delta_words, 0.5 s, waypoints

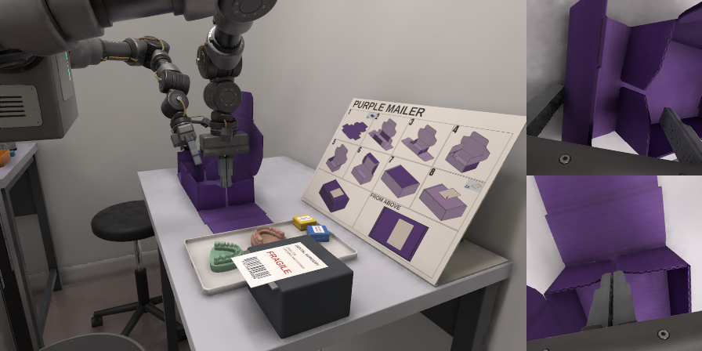R -93 262 799, 1 100 0, -92 1 -40, 1. L -211 282 1023, 35 87 -36, 27 -46 -85, 110. Base. Camera 330, 0 29 96, 100 0 0

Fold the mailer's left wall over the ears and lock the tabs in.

R down 8 near 1 tipleft 1 open 5 L left 3 down 3 near 14 tipaway 5 ccw 1 tipleft 6 B500500500
